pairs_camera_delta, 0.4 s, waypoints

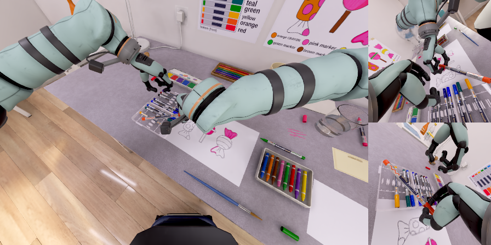R -7 -24 400, -8 48 87, -24 -86 45, 2, tips 17 28 91, 16 47 91, 5 38 53. L -72 -95 384, 16 59 79, -97 -7 25, 10, tips 14 -23 90, 14 -56 91, 6 -37 62. Base. Head 0 33. Camera 390, 0 -55 -83

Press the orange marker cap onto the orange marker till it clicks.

R: position x=-100 y=+16 z=+9 rotation rx=-4.0 ry=+10.1 rz=+8.7 grip=-2 thumb thumb_x=+1 thumb_y=+7 thumb_z=-3 index index_x=+1 index_y=-6 index_z=-3 middle middle_x=+0 middle_y=+0 middle_z=+1 | L: position x=-41 y=-7 z=+46 rotation rx=+2.6 ry=-5.6 rz=+3.8 grip=+1 thumb thumb_x=+0 thumb_y=+0 thumb_z=+0 index index_x=-1 index_y=+0 index_z=+0 middle middle_x=+0 middle_y=+0 middle_z=+0 | base forward=+0 left=+0 turn_left=+0.0
